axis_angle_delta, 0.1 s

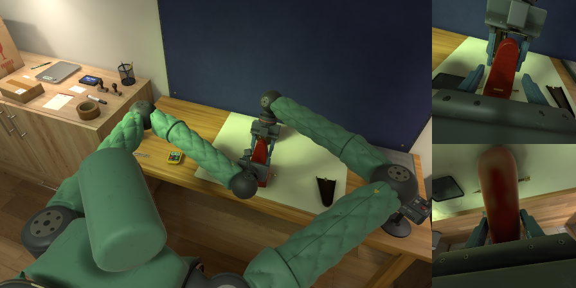R 715 -167 162, -42 -1 -91, 2 -100 0, 62. L 654 -167 182, 95 1 -31, 2 -100 0, 75. Base. Camera -136 -300 999, 68 26 -69, 36 -93 0

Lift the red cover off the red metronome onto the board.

right position: -0.1 0.1 -0.3; rotation: 0.86 0.46 -0.24 0.4; gripper: 5.2
left position: 2.1 0.0 -0.7; rotation: 0.34 -0.62 0.70 0.6
base: 0.0 0.0 0.0
